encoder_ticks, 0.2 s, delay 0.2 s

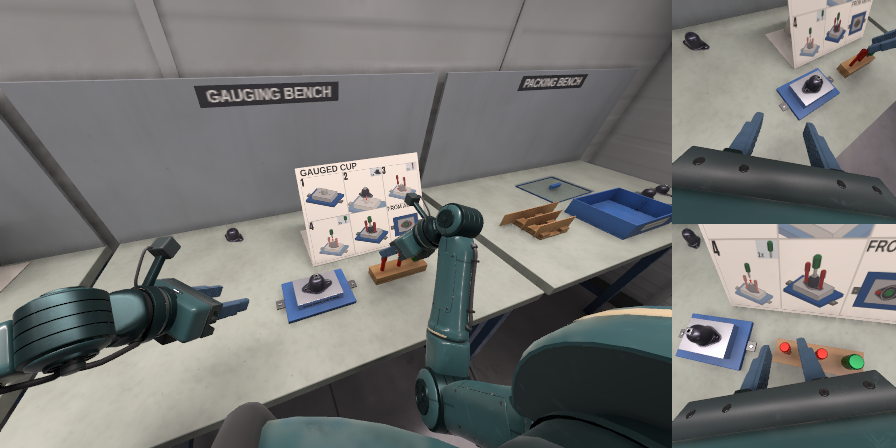R joints 19 1 24 120 21 -109 145, 477 -304 968, 58 23 -78, 37 -93 1, 36. L joints 67 55 -76 136 -131 59 41, 415 80 1016, 52 -50 -70, -70 -72 -1, 56. Torso joints 431. Base. Camera 112 -28 1374, 76 -26 -60, -32 -95 0
2269,2058,2326,3418,2290,808,3700,36,2814,2676,1180,3597,556,2718,2516,56,431,0,0,2048

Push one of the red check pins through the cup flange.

2243,2040,2317,3378,2271,872,3685,29,2815,2676,1180,3597,556,2718,2516,56,431,0,0,2048
